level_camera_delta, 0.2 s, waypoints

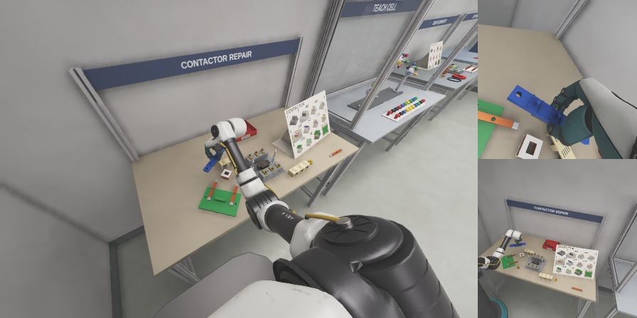R -118 555 543, -1 100 -1, -91 -1 42, 20, tips 15 28 124, 23 63 126, 7 64 125, -10 43 56, -22 42 51. Base. Head -32 46. Camera 708, 0 72 69, 100 0 0

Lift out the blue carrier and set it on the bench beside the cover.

R450500490500486500486t503528489i498484494m499487494r500499500l500500500 B500501499
